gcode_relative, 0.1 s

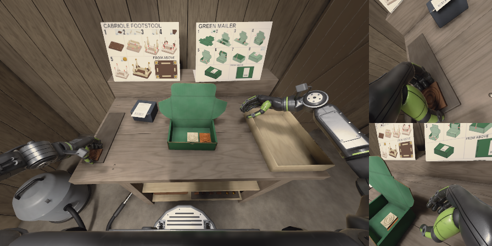R 513 -287 1014, -17 75 -64, 97 23 1, 37, tips 15 21 124, 21 73 125, 4 73 125, -12 73 122, -27 76 109. L 377 415 883, 2 1 -100, -100 -1 -2, 60, tips 15 -2 124, 21 -78 126, 4 -76 125, -12 -75 122, -27 -77 109. Base. Head 0 49. Camera 100 0 1410, 66 0 -75, 0 -100 0

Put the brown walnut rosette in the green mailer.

T1 G91 G1 X0.0 Y0.0 Z0.0 A0.0 B0.0 C0.0 S37.3
T2 G91 G1 X0.0 Y-0.1 Z0.5 A0.0 B0.0 C0.0 S31.4
T2 M100 (thumb) 1.0 -17.5 -2.5
T2 M100 (index) 0.0 8.7 -2.0
T2 M100 (middle) 0.5 4.7 -1.5
